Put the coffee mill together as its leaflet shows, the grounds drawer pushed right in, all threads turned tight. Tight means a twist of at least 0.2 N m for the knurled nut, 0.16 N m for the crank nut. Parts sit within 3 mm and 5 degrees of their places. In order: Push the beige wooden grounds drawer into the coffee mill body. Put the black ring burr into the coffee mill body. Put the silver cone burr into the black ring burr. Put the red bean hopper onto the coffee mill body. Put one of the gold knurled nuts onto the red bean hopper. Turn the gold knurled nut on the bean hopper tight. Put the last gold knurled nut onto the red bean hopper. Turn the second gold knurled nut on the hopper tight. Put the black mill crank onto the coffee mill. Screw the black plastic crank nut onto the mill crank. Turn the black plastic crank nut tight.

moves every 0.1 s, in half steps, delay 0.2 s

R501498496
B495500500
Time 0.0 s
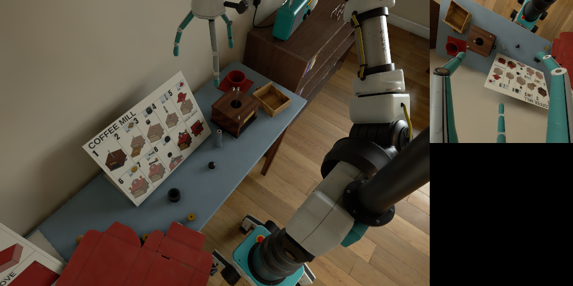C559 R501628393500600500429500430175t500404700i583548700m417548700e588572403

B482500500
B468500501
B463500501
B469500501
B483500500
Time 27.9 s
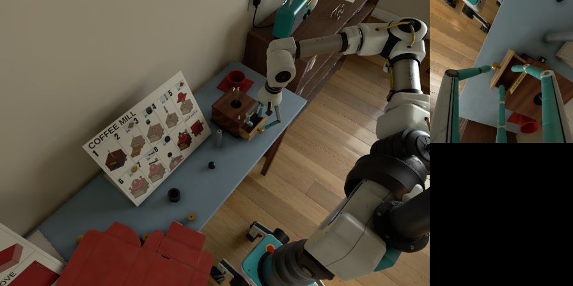C559 R554710399494600505423492563055t500465700i529517700m471518700e644619408

R532530471519500523500
R520542478515500520500
R504544491509500513500
R491538504
R476524514
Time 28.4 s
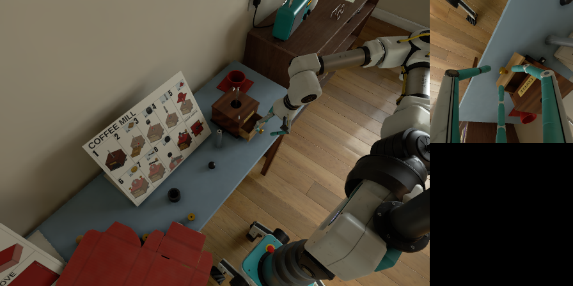C559 R560715395478596518426471561055t500465700i529517700m470517700e660624402

R465510524
R460500529
R457496530
R462496528
R467496523
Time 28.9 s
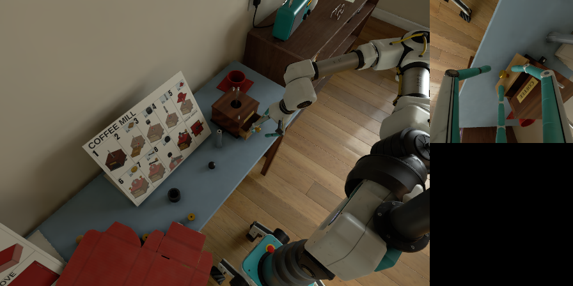C559 R556720398475595520427468560055t500465700i529517700m470517700e655625404

R480496514
hold
Rm500501500
Ri501503500
Rm500503500
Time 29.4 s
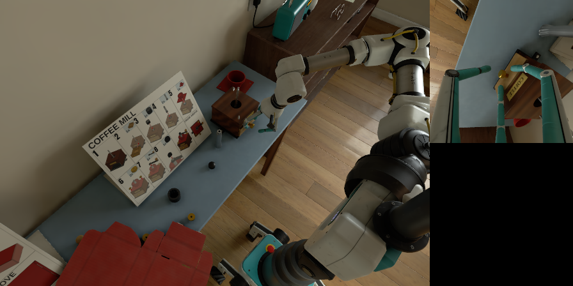C559 R550720403475595520427469560054t500465700i529515699m470515699e650624406

Ri501504500
R505494495e507492496
R514490487499500498500i501505501m500504501e514492493
R521476481494500492500i501505501e517494492
R524462477487500484500i501501500m500501500e509492496
R513444474486500482500t500499500i501499500m499499500e489484501
R489430470489500485500e473474508
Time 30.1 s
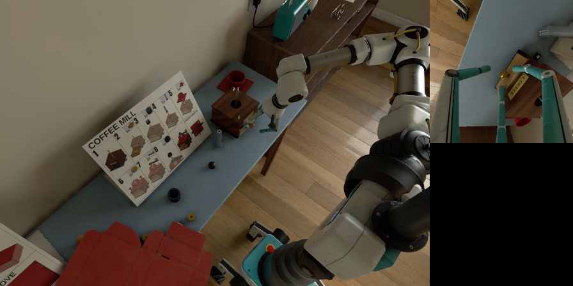C559 R552718402477595519426470560057t500465700i530519700m470519700e651623406

R457420456492500490500i500499500m499499500e445460515
R428414434495500495500
R403428411495500495500
R382454396496500493500e336452520
R370488387494500492500e314464511
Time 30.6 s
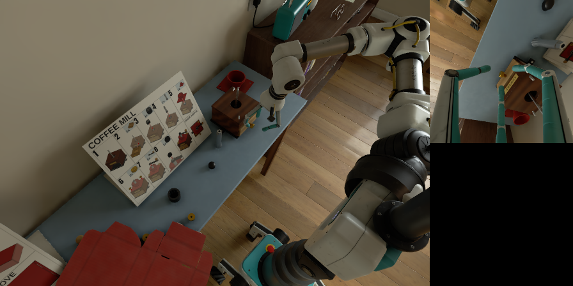C559 R548705394485598512424481562058t500464700i531518700m469518700e642616408

R367512382494502492500e303478496
R367526382493502494500e307496480
R369530382493502494500e316508468
R369534382493500494500e323518457
R369532382493500494500
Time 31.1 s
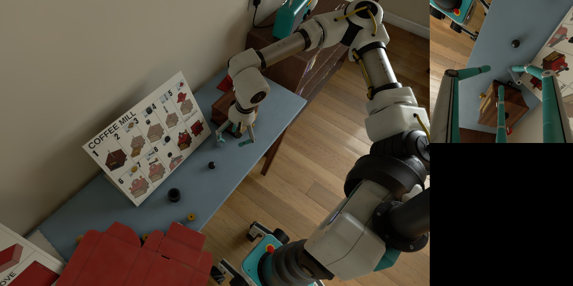C559 R522701371492599508424489564058t500464700i531518700m469518700e602608409

R369534382495500497500
R368532384495502497500
R374532388495502497500
R382528394495500497500e382538412
R403524411495500497500
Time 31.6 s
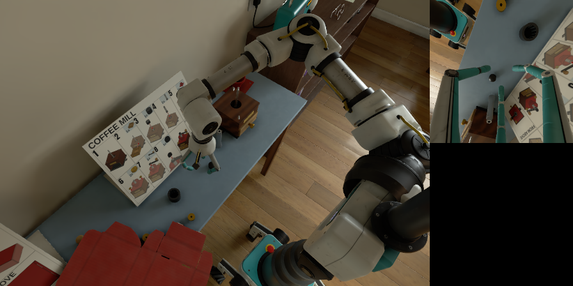C559 R494709346497600503424496564058t500464700i531518700m469518700e564613396

R426518434
R453512457498500500500
R475506477
hold
hold
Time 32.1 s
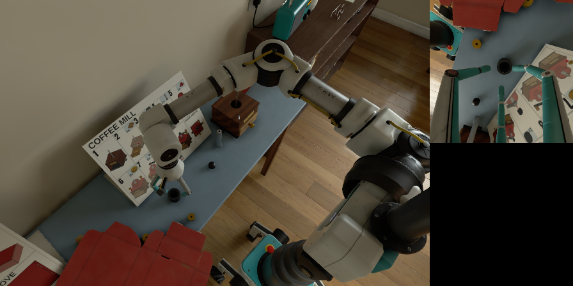C559 R474714328501600500424501565058t500464700i531518700m469518700e543621379

hold
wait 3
R500498500
hold
hold
hold
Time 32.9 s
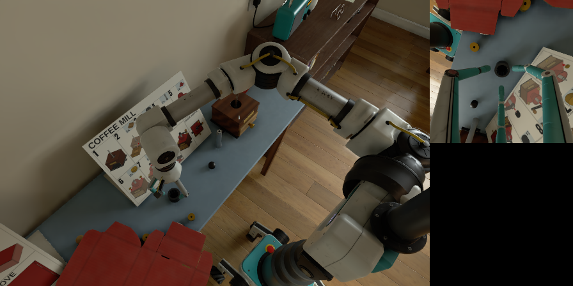C559 R473715327500600500424500565058t500464700i531518700m469518700e543621379

R499516496
R497534495
R497546495
R497544497
R499534498
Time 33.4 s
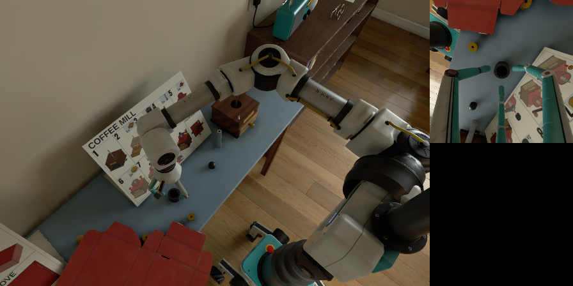C559 R473719327500600500424500565058t500464700i531518700m469518700e542623378

R500524498t500503500i497498500m503498500
R500514498t500505500i496497500m505497500
Rt500505500i496497500
Rt500506500i495497500m505497500
Rt500506500i495497500m505497500
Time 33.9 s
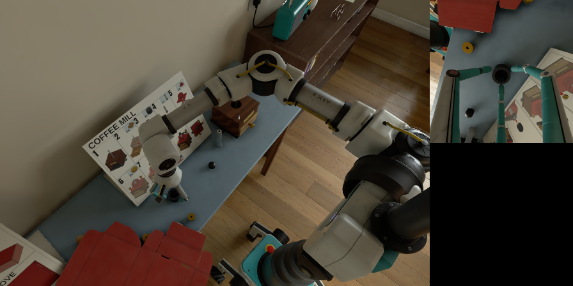C559 R473724327500600500424500565051t500468700i528516700m473516700e542626378

Rt500506500i495497500m505497500
Rt500501500i495497500m501499500
Rt500504499i495497499m505497499
R500500498t500512496i486492495m516491495
Rt500517495i481489493m521488493
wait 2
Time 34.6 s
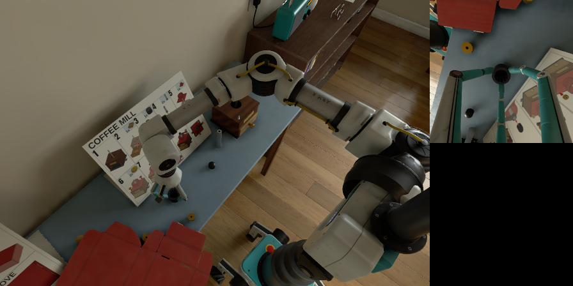C559 R473725327500600500424500565038t500475699i522513699m478513700e542627378

R506472508500504500500
R515448522500506500500
R536424554500514500500t500516496i480488493m521487493
R557420585500520500500t500515496i482489494m519488493
R572418609500526500500t500517495i479488492m522486492e595444580
R579418619500528500500t500519494i476486491m525485490e608444579
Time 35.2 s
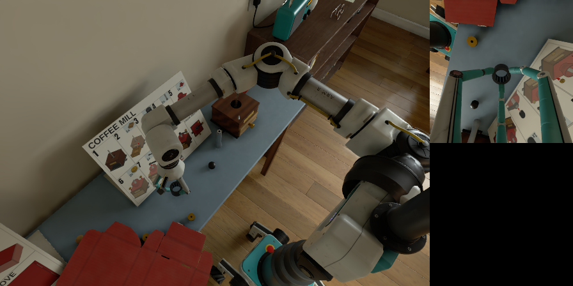C559 R476717333500600500427500568038t500475699i522513699m478513700e545623381

R582418624500528498500t500521493i474485489m527483489
R582418624500528498500i474484490
R580420623500528498500t500520494
R580420623500528498500m527484489
R580420623500528498500e620470541
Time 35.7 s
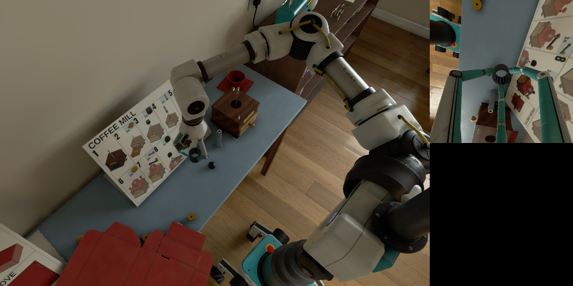C559 R493700359500600500442500582037t500476699i521513699m478513700e568611398

R580420623500528498500e618470532
R580420623500530498500e613476525
R580420623500530498500e611478518
R580418623500528498500
R579420621500528498500
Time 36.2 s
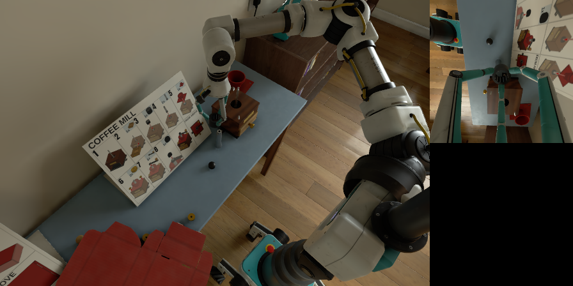C559 R510683387500600500461500592037t500475699i521513699m478513700e594605407

R576432614500526498500
R568452606502526499500
R555482584502520499500
R541512560502514499500e538512503
R523552533500508500500e523522506
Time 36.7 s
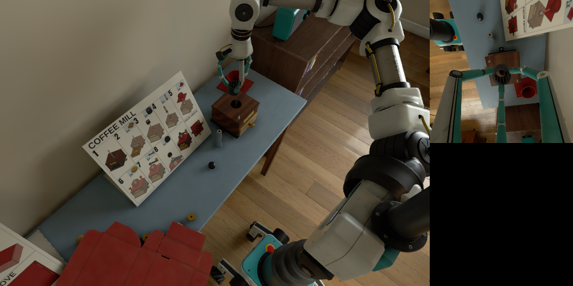C559 R526670412500600499480501598037t500475699i521513699m478513700e614602409

R509582515
R501606502
R499610498
R500596494502500500500
R501574496
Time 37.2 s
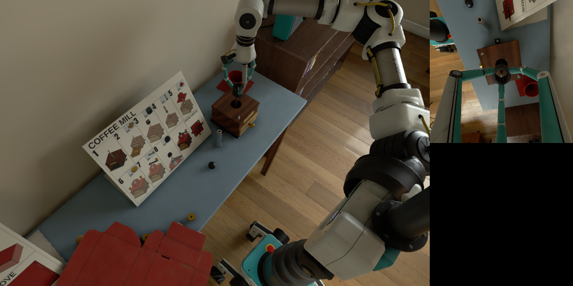C559 R530684419500600499485501599037t500475699i521513699m478513700e619607410

R501542496
R501518496
hold
hold
hold
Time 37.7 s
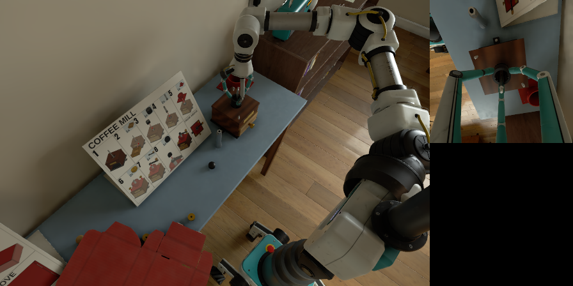C559 R530697418500600500485500599037t500475699i521513699m478513700e618614411

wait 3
R501494496
hold
hold
R499498496
R499500498498500500500
R499504498498504500500
R499506498498512501500t500519495i474483490m528484489
R499508496500522502500
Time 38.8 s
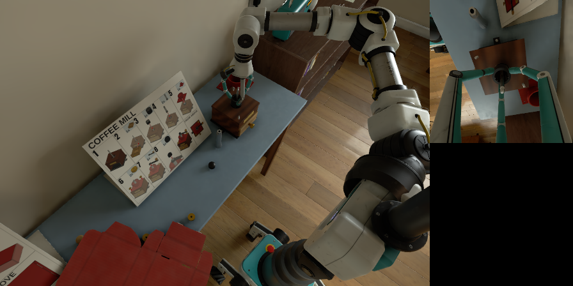C559 R530697418500600500485500599037t500475699i521513699m478513700e618614411

R501508496500530500500e504502501
R501508496500536500500e500500500
R499510496500538500500e499496498
R499514496500540500500e500504502
R499514496502540500500
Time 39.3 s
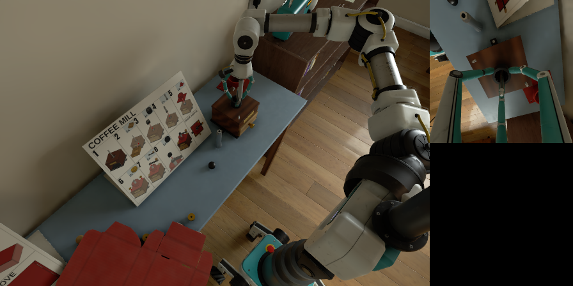C559 R530699418500600499501501600037t500475699i522513699m478514699e618614412

R499512496502536500500
R499510496500530500500
R499506496500520500500
Ri473484489m527482489
R499498496
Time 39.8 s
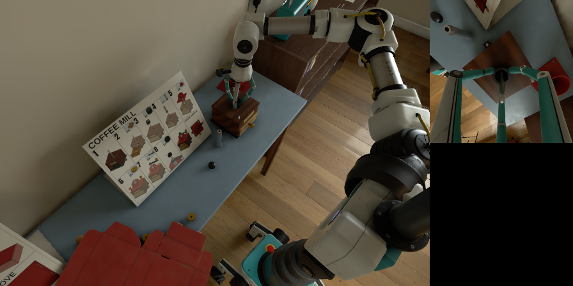C559 R530702418499600499528501596037t500475699i522513699m478514699e618615412

hold
hold
R499498496500498500500t500510498i486492496m514491496
Rt500501500i500500501m501500500
Rt500499500i501500500m499501500
Rt500498500i501500500m499501500
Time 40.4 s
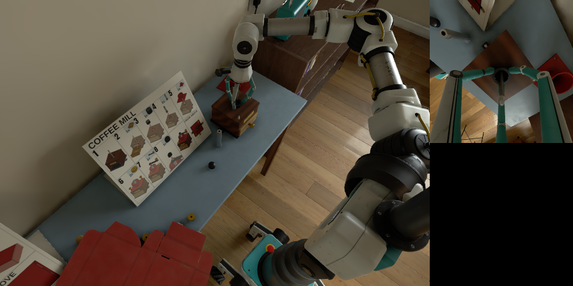C559 R530703418499600499532501595038t500475699i522513699m478513700e618615412

R500498498t500498500i502500500m499500500
Rt500497500i502501500m498500500
Rt500495500i506503499m494502500
Rt500495500i506503499
Rm494503499
Rt500498500i501500500
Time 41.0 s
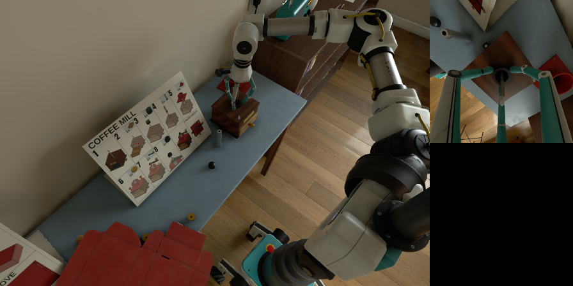C559 R530703418499600499532501595046t500471699i526515700m474515700e618615412

R500478498m499501500
R500446498m502499500
R499404498
R499368496m502499500e507448489
R497354495
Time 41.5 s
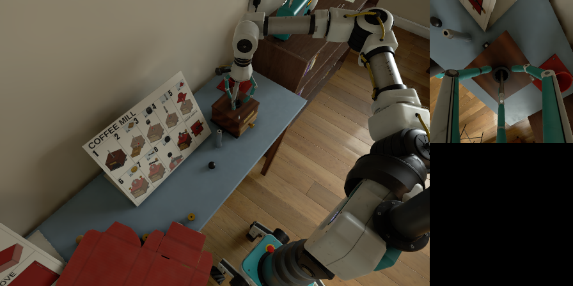C559 R530699419499600499532501595055t500467699i529517699m470517699e619613411

R498364493
R496398484
R488442472
R478490449500502498500t500504500i496498500m504498500
R463538425
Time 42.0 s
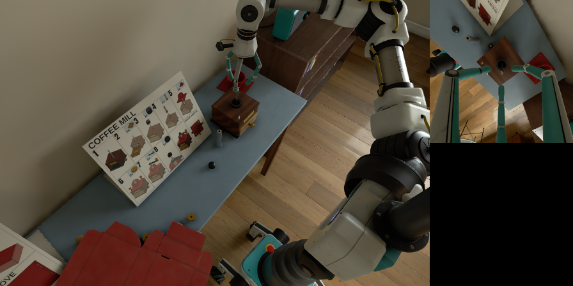C559 R530674418499600499532501595054t500467699i529517699m471517699e619604409

R453574401500504498500t500504500
R444598385t500504500i496498500m504498500e435520502
R443602382500504500500t500504500i496498500
R448598386500504500500t500502500i497498500m503498500
R459584407t500509498i489493497m511493497
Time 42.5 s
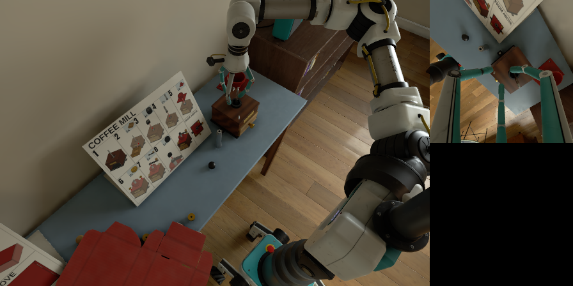C559 R521684400500600500534500594042t500473699i524514699m476514699e607605409

R471570435t500502500i498498500m503498500
R485548463500502502500t500508498i490494497m510494497
R494526482t500495501i506503502m494504502
R500508492t500496501
hold
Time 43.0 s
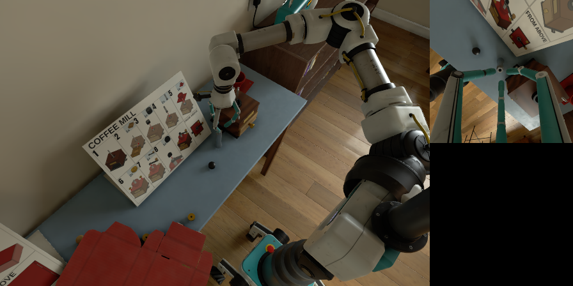C559 R514699385501600500535500594027t500479698i517510698m484509698e597609409

hold
hold
R498520500
R496542499
R498564500
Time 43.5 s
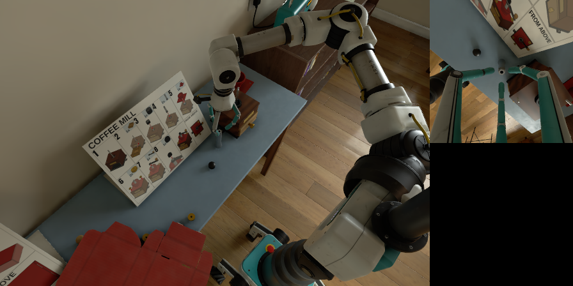C559 R513701384500600500536500593037t500475699i522512699m478513699e597610409

R499570498e491532504
R500564498e487524501
R501554496e491526502
R499538498502498500500e494518500
R501526496t500502500i498499500m502498500e496516501
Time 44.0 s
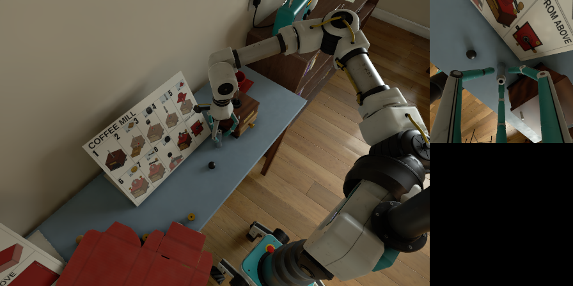C559 R513714384500600500536500593037t500475699i522512699m478513699e595615409

R500512498t500505500i496498500m504497500
R501506496500498500500i496498500
Rt500504500i496498500m504498500
R499498498500500500500t500504500i496498500m504498500
R500498498500502500500t500504500i496498500m504498500
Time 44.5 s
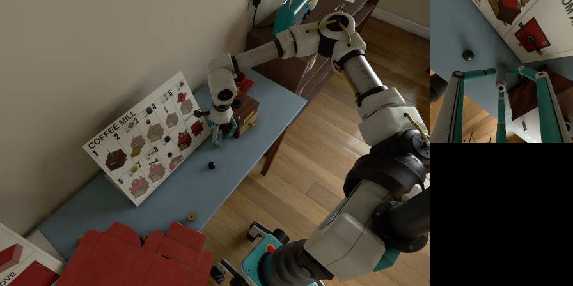C559 R513719385500600500535500594029t500479699i518510699m482510699e593618409

Rt500504500i496498500m504498500
R501498496500502500500t500504500i496498500m504498500
Rt500501500i496498500m504498500
Rt500499500i496498500m500500499
Rt500505499i494496498m506496498
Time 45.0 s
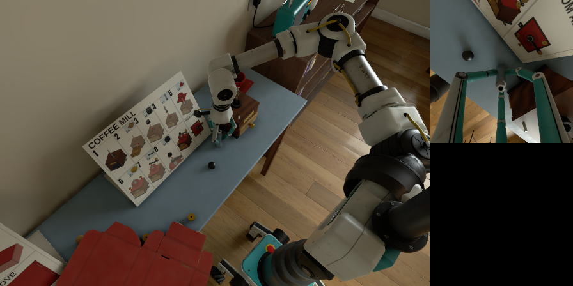C559 R513719384500600500535500594018t500484700i513508700m487508700e593618409

Rt500513495i485491493m516491493
Rt500516495i482490492m519489493
R500482498m518489492
R500452498
R504414507t500514495i482488492m519488492
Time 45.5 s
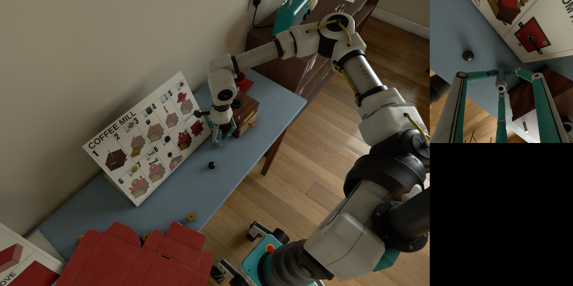C559 R513719384500600500536500593014t500486699i511507699m488508699e593618409

R513382524t500516494i480486490m521487490
R522364545t500518493i477485489m524485489
R531358564t500519492i476485488m525485488e566450500
R539360576t500519493e567448496
R541362583
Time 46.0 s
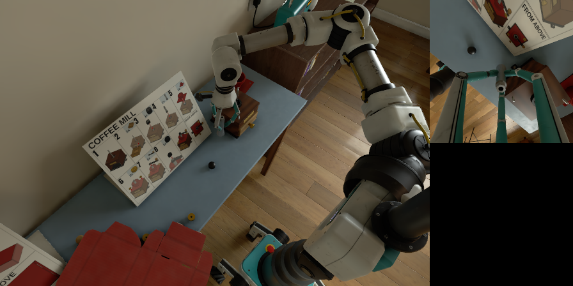C559 R515699390500600500536500593014t500486699i510507699m489508699e599611409

R541362583
R542364581
R539372574
R535386567
R528412554
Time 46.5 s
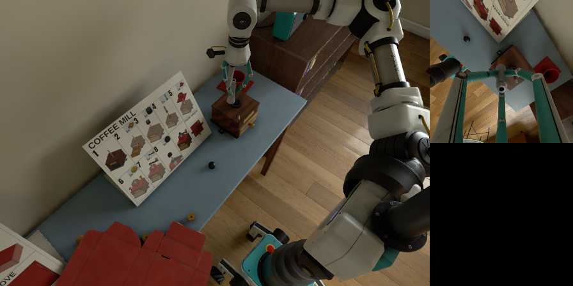C559 R524670408500600500536500593013t500486698i510507699m489508699e612601408

R522440543e512482495
R515480529i477484488m524484488
R510520517
R504550507
R501560502
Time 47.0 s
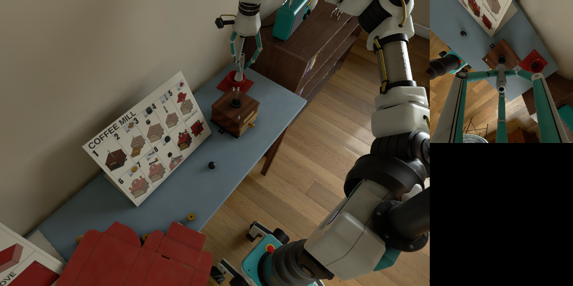C559 R529656418500600500536500593013t500486698i510507699m489508699e617596407

R500546498
hold
hold
hold
hold
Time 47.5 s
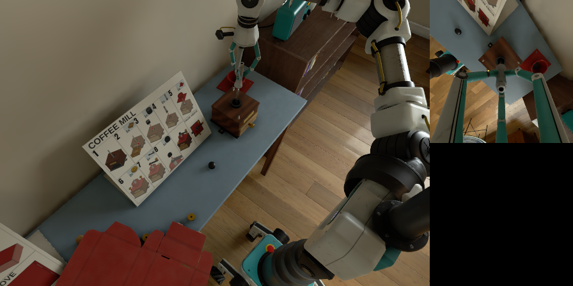C559 R530666419500600500536500593013t500486698i510507699m489507699e618601408

R500500494502500499500
R500502494503500497500i478483489m525484488
R500506494
R500508494
R499512496
R499512496
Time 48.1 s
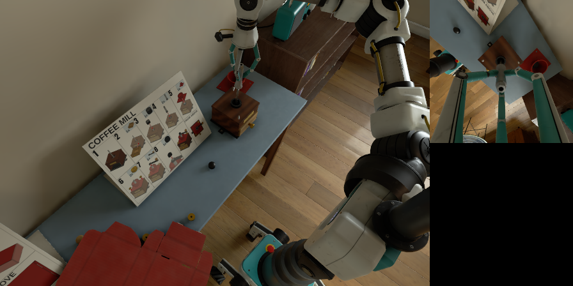C559 R530668419502600501536498593013t500486698i511507699m489507699e617601408

R501516496502502500500
R501516496
hold
R499502498500500500500
R499498498
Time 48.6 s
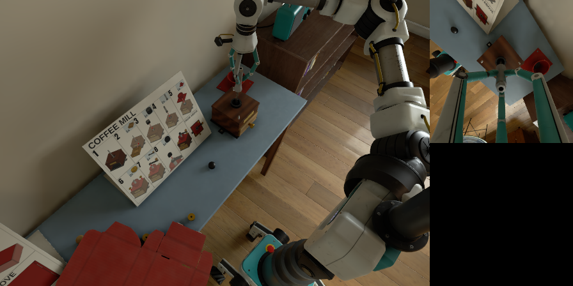C559 R530672419502600502536498593013t500486698i511507699m489507699e617602409

hold
hold
hold
R501514496
R501536496500502500500e503512503
R501560496
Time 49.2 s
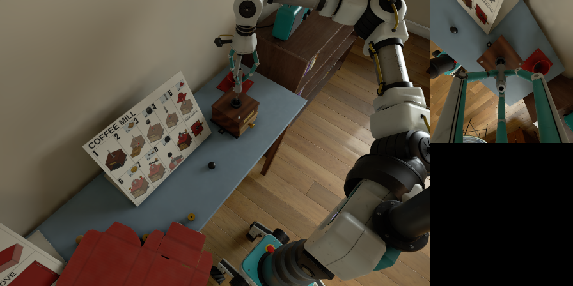C559 R530672419502600501536498593013t500486698i511507699m489507699e617602409

R499574496500504500500
R499578496
R499574496502504500500
R499564498
R499552496500504500500
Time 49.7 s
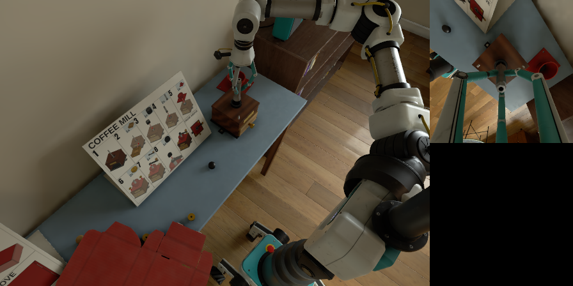C559 R530686419502600501538498592013t500486698i511507699m489508699e617607410

R499540498
R499528498
R499518496
R499510496
hold
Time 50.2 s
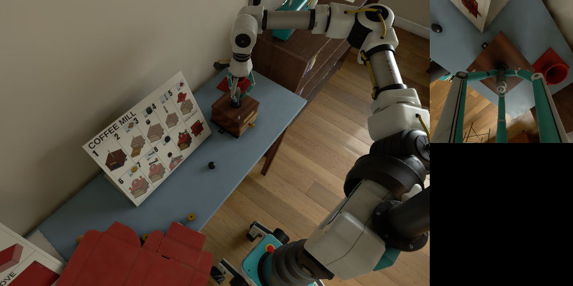C559 R530697419502600501540498592013t500486698i511507699m489508699e616612411

Rm525483487
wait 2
R499498498t500509497i489492495m513491494
R499498496500498500500t500501500i500500501m500500501
Rt500499500i501500500m499501500
Rt500499500i502501500m499501500
Rt500498500i502500499m499500499
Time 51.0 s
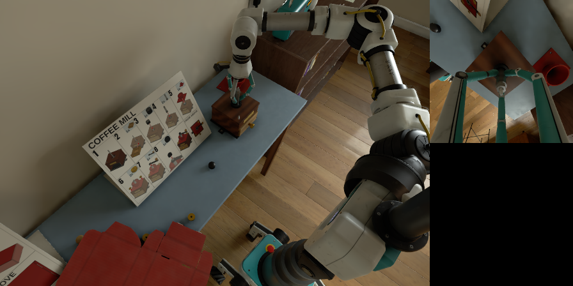C559 R530698419502600501539498592016t500485699i511508699m487508700e616612411

Rt500497500i502501500m499500500
Rt500494500i506503500m495502500
Rm494502500
R500498498m496502500
R500480498t500496500i504502500m496502500
R500448498t500491500i508504500m492504500e505476495
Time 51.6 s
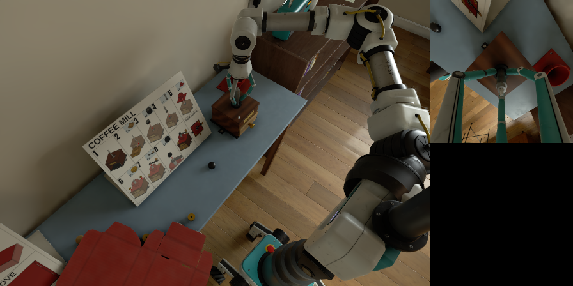C559 R530698419502600501539498592028t500479699i517511699m482511699e616612411

R500410498t500486501i513507500m488507500
R500384500t500483501i515508500m485508500
R501386513t500483500i516509500m485509500
R502408533t500483500i516509500m484509500
R506444567500500500500t500484500i515509500m485509500
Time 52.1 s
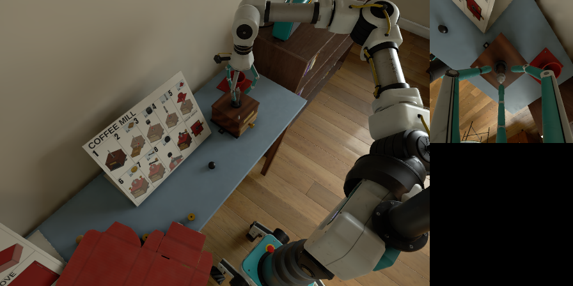C559 R530686419502600501539498592058t500464700i531518699m469518699e617607410

R509478603t500489500
R511520627500502502500
R513560637e475534508
R512592633e467548510
R511612627
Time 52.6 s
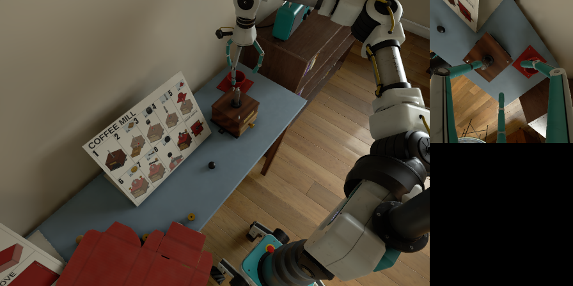C559 R531677438501600500540499592103t500442699i550529699m450529699e615607410

R510618614501500502500
R509612601
R508594582
R507572564
R504546540
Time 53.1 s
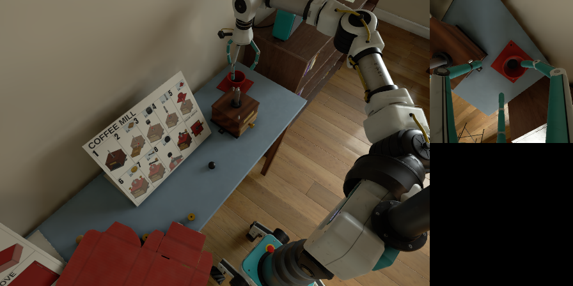C559 R533698462501600499540501592103t500442699i550529699m450529699e607618412

R501522519
hold
hold
hold
R501516496
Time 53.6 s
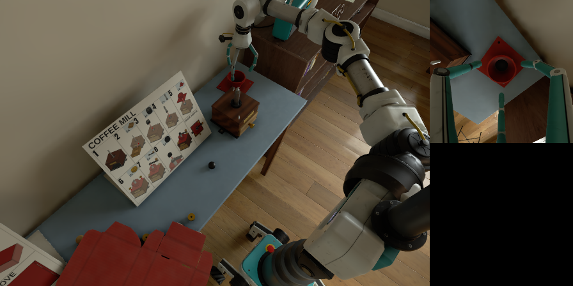C559 R534708471500600500540500592103t500442699i550529699m450529699e601625412

R501532496
R501544496
R499542498
R499532496500498500500
R501522496t500503500i497498500m502498500
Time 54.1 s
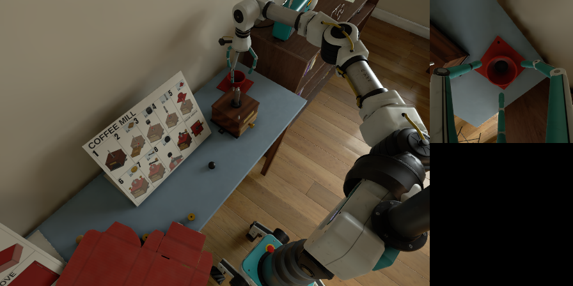C559 R534713471500600500540500592103t500442699i550529699m450529699e601627412

R501512496t500505500i495497500m504497500
R501504496502498500500t500505500
Rt500505500i495497500m505498500
Rt500505500i496497500m505498500
R501496496500502500500t500505500i496497500m504498500
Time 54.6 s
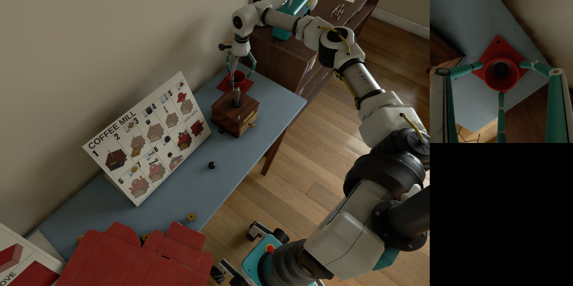C559 R534718471500600500539500592094t500446699i546527699m453527699e600630412

Rt500505500i496497500m504497500
Rt500505500i496498500m504497500
R501498496500502500500t500501500i499500500m504497500
Rt500506499i493496499m507496499
Rt500519497i475486496m524486496
